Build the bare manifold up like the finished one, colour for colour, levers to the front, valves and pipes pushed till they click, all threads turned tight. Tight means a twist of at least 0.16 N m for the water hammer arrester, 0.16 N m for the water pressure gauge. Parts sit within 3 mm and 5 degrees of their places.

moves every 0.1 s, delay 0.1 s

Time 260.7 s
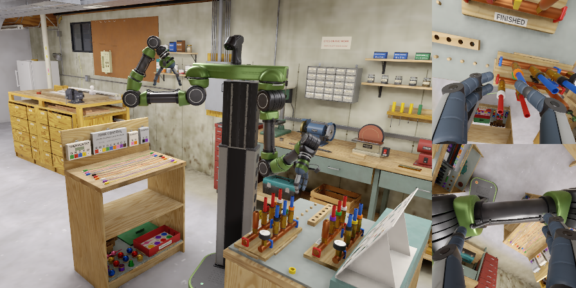C515 R429541738501600500400501496126t500425646i512574647m488574647e378564738 L606654625498600501443500418035t500527645i512474646m488474647e579650694

L556529532
L558529529500497499500
L560528525500497499500
L562528521500496499500
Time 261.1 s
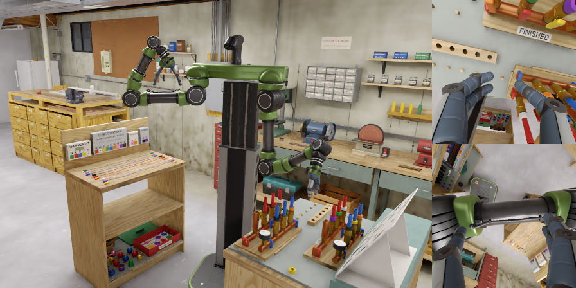C515 R429541738501600500400501496126t500425646i512574647m488574647e378564738 L626664635498600501447500415035t500527645i512474646m488474647e578650697

L563528517500497499500
L564528514500497499500
L564527511500497499500
L565527507500497499500
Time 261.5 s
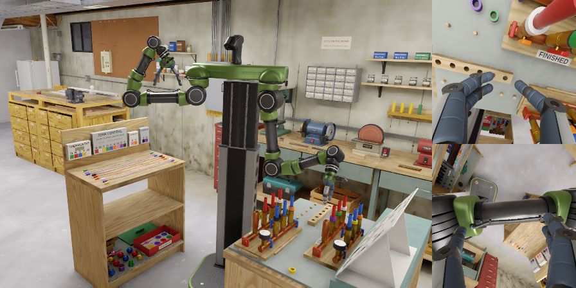C515 R429541738501600500400501496126t500425646i512574647m488574647e378564738 L648674640498600500450499413035t500527645i512474646m488474647e586650694

L565526504500496499500
L566526501
L564527499500497499500
L560533497500497498500
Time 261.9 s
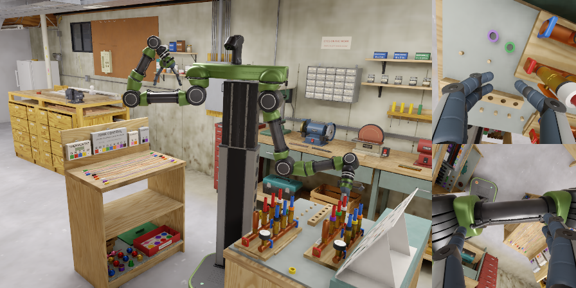C515 R429541738501600500400501496126t500425646i512574647m488574647e378564738 L670683641498600500453499412035t500527645i512474646m488474647e600646690

L553539497500496498500
L538542498
L523540499499498499500
L509529499
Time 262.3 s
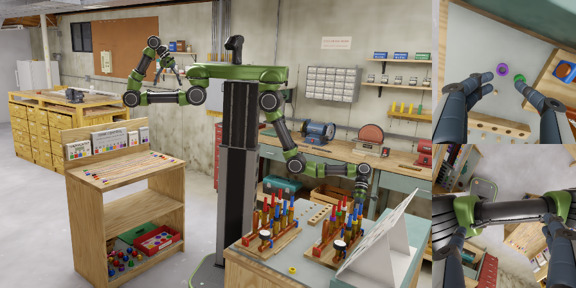C515 R429540738500600500400500496126t500425646i512574647m488574647e378564738 L687697639499600500457500410035t500527645i512474646m488474647e614641686

L503515499
L500505500
hold
hold
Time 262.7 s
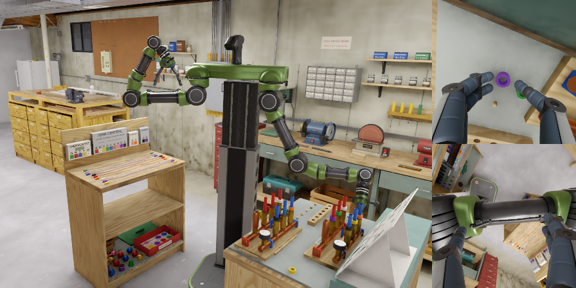C515 R429541738500600500400500496126t500425646i512574647m488574647e378564738 L689702639500600499457499410035t500527645i512474646m488474647e616640685

hold
L500508500501499500500t500496500i500503500m500504500
L499514501t500489500i500511500m500512500
L499514501t500491500i500508500m500508500
Lt500496499i500503500m500503499
